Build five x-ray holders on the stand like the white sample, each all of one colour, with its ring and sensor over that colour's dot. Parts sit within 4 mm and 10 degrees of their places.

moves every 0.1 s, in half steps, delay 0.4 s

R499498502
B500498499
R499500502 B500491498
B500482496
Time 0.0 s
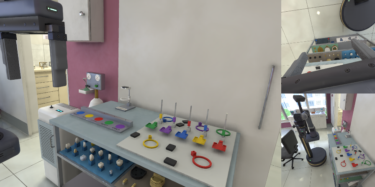C514 R453515324500600500408500540110e383466371

B500473494
B500464492
B499456491
B499449489
B499445488
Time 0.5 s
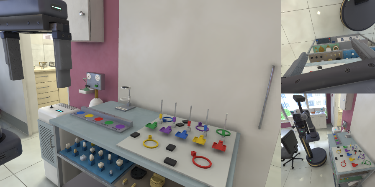C514 R457515321500600500409500541110e386466369

B499440486
B499436485
B499432485
B499432485
B499431485
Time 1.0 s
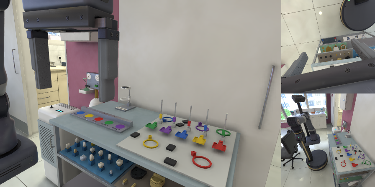C514 R481515303500600500411500545110e414466354

B499432485
B499434485
B499437486
B499441487
B499448488
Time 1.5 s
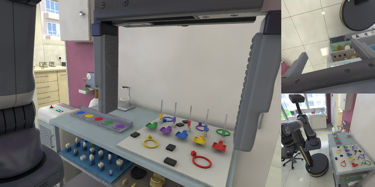C514 R511515279500600500413500550110e447466333

B500454490
B500461491
B500469493
B500477495
B500486497
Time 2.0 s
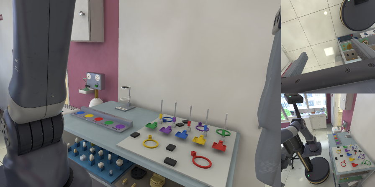C514 R532515260500600500416500554110e468466318

hold
hold
hold
hold
hold
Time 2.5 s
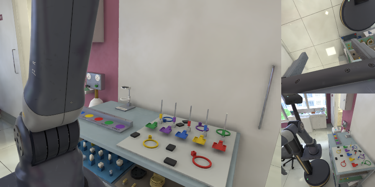C514 R542515251500600500417500556110e481466309

E510502
E535508
E569515
E598522
E612524
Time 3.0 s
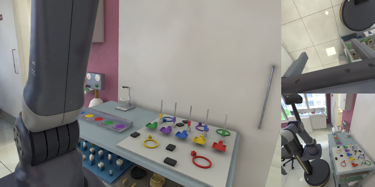C514 R542515251500600500417500556110e481466309

E608524
R499498502 E584518
hold
hold
hold
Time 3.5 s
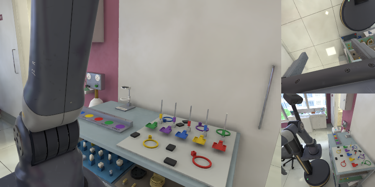C514 R542515251500600500417500556110e481466309

hold
hold
hold
hold
R501490510500500500460
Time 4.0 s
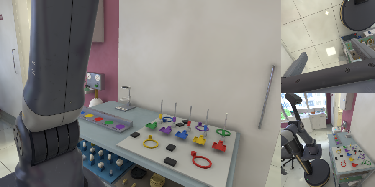C514 R542515251500600500417500556110e481466309

R503482524500500500460
R509482553500500500460
R514488578500500500460
R519494595502500499460
R521502604502500499460
R522506608502500499460
R520508605502500499467
R521510606
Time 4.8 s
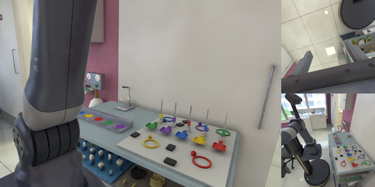C514 R544512264500600500417500556074e478462317

R520510605503500500500
R521512606
R521512604503500497500
R522514605
R521514606
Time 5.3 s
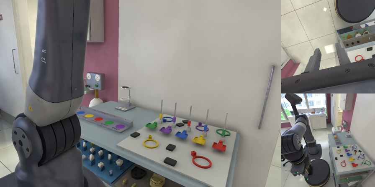C514 R550514293501600501417500556029e473459329

R521514606504498499500
R521514604
R521516604
R522516605503500497500
R521516604
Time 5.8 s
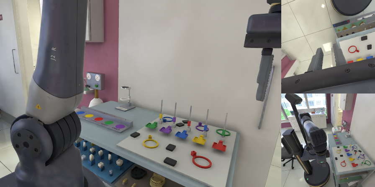C514 R556517319502600502417500556028e472458334

R520516602
R523518602
R523520602504500499500
R521518604
R520518602503500497500
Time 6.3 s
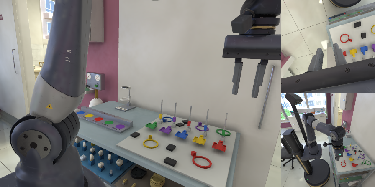C514 R562522348503600504417500555028e476459341

R521520604
R521522601
R520524599504500499500
R520524602
R520524602
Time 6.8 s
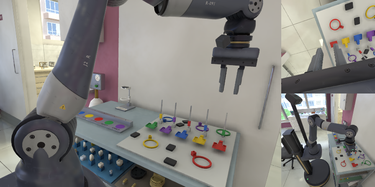C514 R568527376504600505417500555028e485463350

R520528599502498499500
R521532598503498497500
R519538595
R517544586
R515548575502500499500
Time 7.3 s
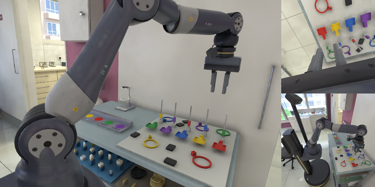C514 R574534404504600507417500555028e496472363

R511552552
R505550527
R501538510
R498526501
R499514498
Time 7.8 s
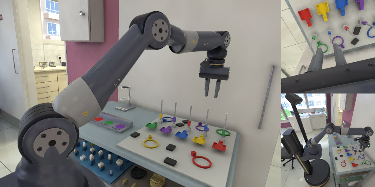C514 R580545429505600508416500555028e506487378

hold
hold
hold
hold
hold
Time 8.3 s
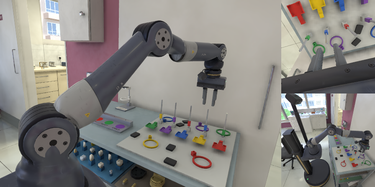C514 R581555433506600508416500554028e508490381

R499496496
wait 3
R498514494
R496530493
R498544494
R499550496
R499542496
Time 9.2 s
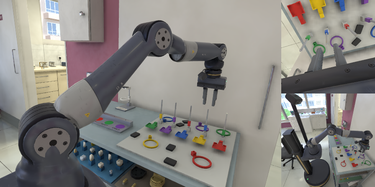C514 R581555433506599508416500554028e508490380

R499530498502498499500
R499514498
R499502498500500500500
hold
hold
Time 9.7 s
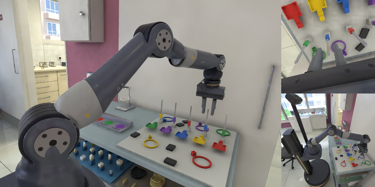C514 R581566432506600508416500555028e509491380

R499498498500500500472
hold
hold
hold
hold
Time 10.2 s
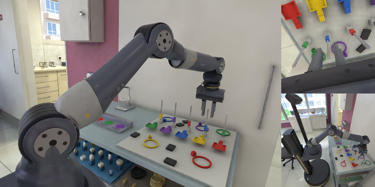C514 R581568432506599508416500554028e509491381

hold
R497496497
R499486498
R499472498
R496456498
R492448499
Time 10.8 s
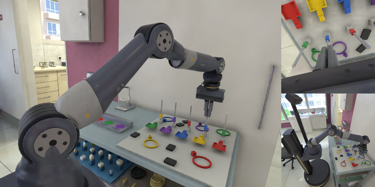C514 R581568432506599508416500554004e509492381

R467456502
R441466506
R417472511
R401480517
R395484522
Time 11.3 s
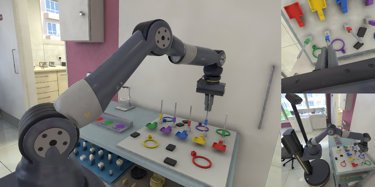C514 R580560432506599509416500554004e507489380

R395486525
R397488528
R397492531
R398492533
R398492535
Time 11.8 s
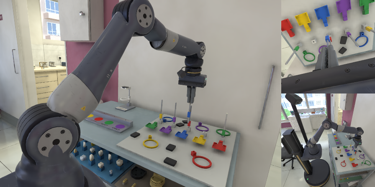C514 R555553437506599509416501554004e489473377

R400494537
R401494538
R401494538
R402494540
R402496540
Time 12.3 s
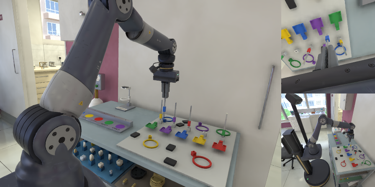C514 R530551446506599508416501554004e477468376

R404496541
R402496543
R405498543
R402498546
R405498546
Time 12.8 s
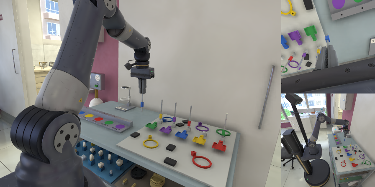C514 R503550457506599508416501554004e466466379

R406498544
R405498546
R405500546
R406500544
R403500547
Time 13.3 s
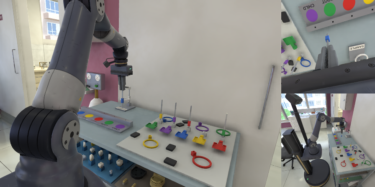C514 R476550470506599508416501554004e457468385

R405502546
R405504546
R407506546
R410510543
R417516538
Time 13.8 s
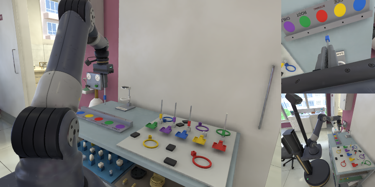C514 R447550485506599508416501554004e445477398

R436522529
R458528518
R481528506
R496522501
R502512499
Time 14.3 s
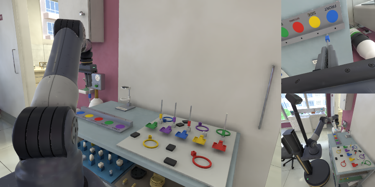C514 R424553496506599508416501554004e436488408

hold
hold
hold
hold
hold
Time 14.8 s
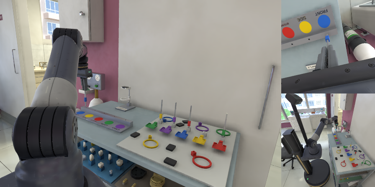C514 R419560499506599509416500554004e433493412

hold
R503498497
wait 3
R503502500
R503506503
R503508503
R502512499
R500518497
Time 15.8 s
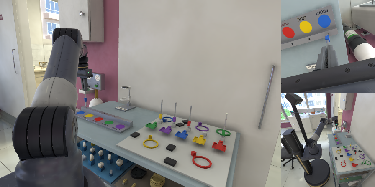C514 R419560500506599509416500554004e433494412

R500522497
R500524497
R500522497
R502514496
hold
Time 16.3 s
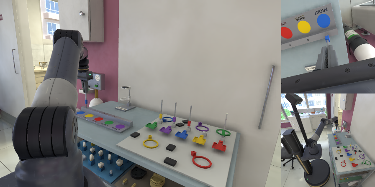C514 R419564500506599509416500554004e433495412

hold
R500500497
R500500497500502500524
hold
R500498497500500500500
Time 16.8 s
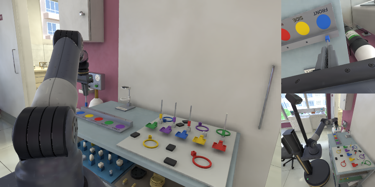C514 R419567500506599509416500554004e433495413

hold
hold
hold
hold
R502484499
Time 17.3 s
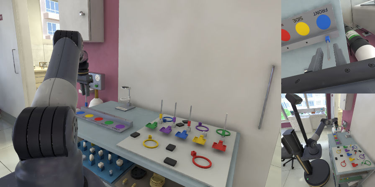C514 R419568500506599509416500555028e433495413

R502466499
R503440497
R505420496
R510402494498500501500
R519396491
R529400488498500501500
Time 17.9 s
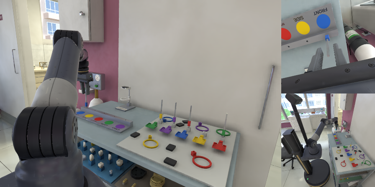C514 R419563500506599509416500555028e433494412

R538406483
R550420478497500500500
R561432476
R573442471498500501500
R585448463498500501500
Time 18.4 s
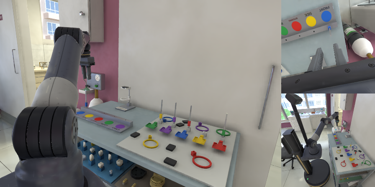C514 R423539499505600508416500555028e435492411

R595460460498500501500
R598472460497500500500
R599482462497500500500
R605488459498500501500
R602496459498500501500
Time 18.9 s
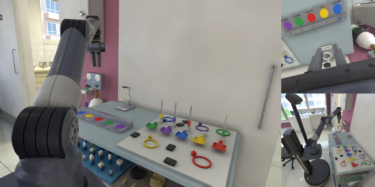C514 R441521492504600507416500555028e444485406

R602500459
R603504460497500500500
R605508462
R602516465498502501500
R600520466
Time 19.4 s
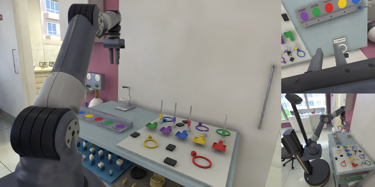C514 R471517480503600505416500554028e458475395

R602526467497500500500
R600532469497500500500
R595542473498500501500
R589550478498500501500
R579560481
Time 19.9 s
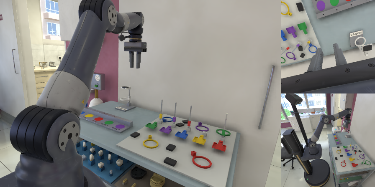C514 R497521472502600503416500555028e467474391

R568568486
R552578489497500500500
R539588493
R524590495
R512582495
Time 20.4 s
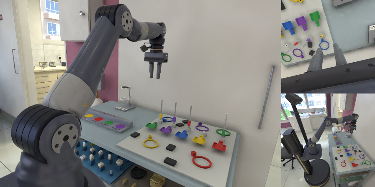C514 R524535465500600501416500555028e481479392

R505574496
R502562499
R499544498
R499526498
R499512498
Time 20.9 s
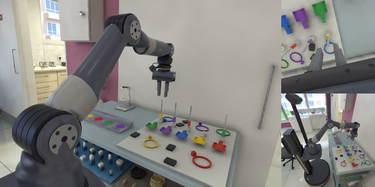C514 R532559464500600500416500555028e486484395

hold
hold
hold
R500498497500500500472
hold
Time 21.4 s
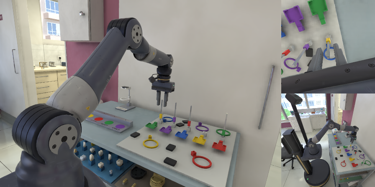C514 R532568464501600500416501555028e486486396

hold
hold
hold
hold
R500490497
R499476498
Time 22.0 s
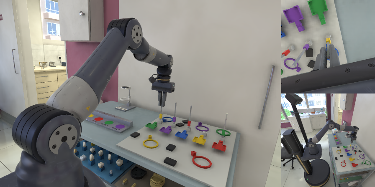C514 R532568464501600500416501555005e486486396

R499462498
R497450500
R477446504
R447452512
R418464518
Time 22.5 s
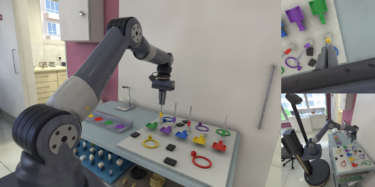C514 R532564464501600500416501555004e486485396

R402474521
R396482524
R392486525
R393488524
R392490525
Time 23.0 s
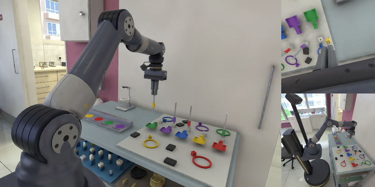C514 R516553468501600500416501555004e477479394

R392492525
R393494524
R393494524
R395496525
R390498526
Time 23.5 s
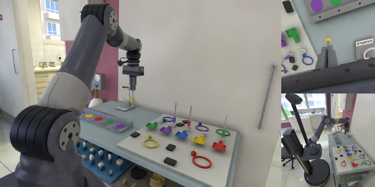C514 R486550476501600500416501555004e464476396

R393502524
R395506525
R396510524
R414518519
R440530513
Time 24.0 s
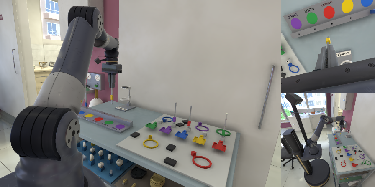C514 R456550484501600500416501555004e451479400

R464534507
R486530502501500502500
R497520497
R502508496
hold
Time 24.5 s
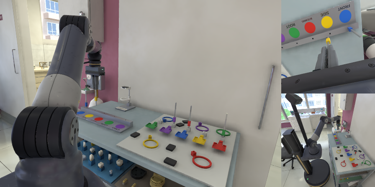C514 R436556489501600500416501555004e443484405

hold
R500502497
R502508499
R502512499
R502514496
R502518496
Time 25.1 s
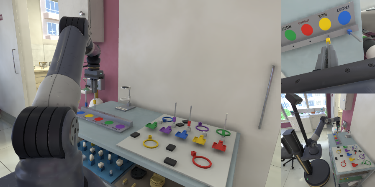C514 R435560489500600500416500555004e442485406

R500522497
R500524497
R500520497
R500510497
hold
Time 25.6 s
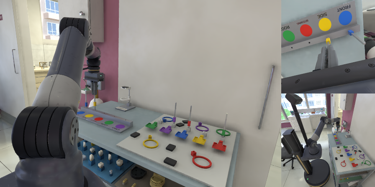C514 R435563489500600500416500555004e442485407

hold
R500500497500500500524
hold
hold
hold
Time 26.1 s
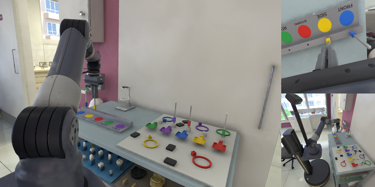C514 R435568489500600500416500555004e442486408

hold
hold
hold
hold
R502484499
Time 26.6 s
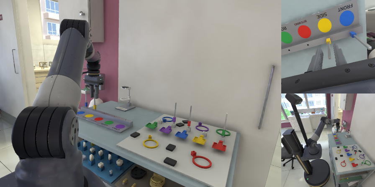C514 R435568489500600500416500555028e442487408

R502466499
R504440499
R507418499
R514406501
R524402503
R535410504
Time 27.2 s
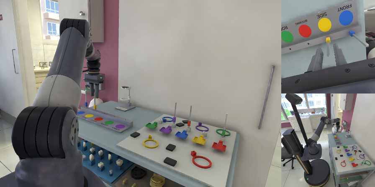C514 R435565489500600500416500555028e442486407

R545418503
R558430503
R569438501
R584446496
R593458491
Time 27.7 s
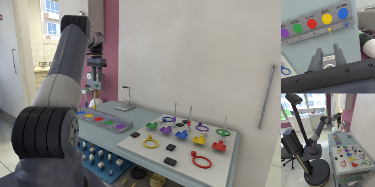C514 R440541490500600500416500555028e445484405

R602468486
R602478480
R607486473
R604492470
R607498465
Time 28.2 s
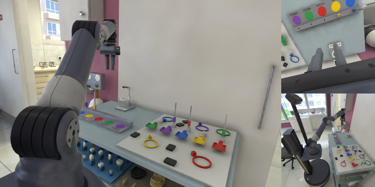C514 R463524490500600500416500555028e457487408

R606504461
R604506458
R601510457
R601512452
R597514453
